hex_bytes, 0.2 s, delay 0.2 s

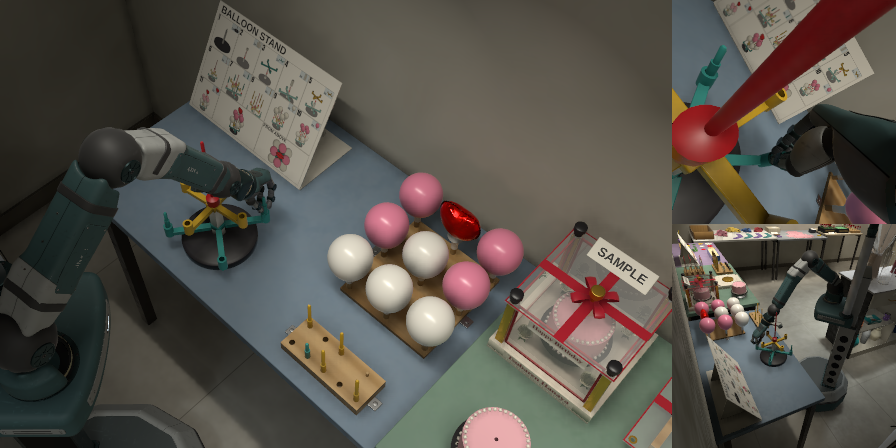R -161 1492 1112, 13 99 -8, 43 2 90, 0, tips 15 38 124, 21 49 125, 4 56 125. Base. Camera 1597, 1 82 58, 100 -1 0

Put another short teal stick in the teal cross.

800800800800800800FFF7F37D881680781080F801818809800800800
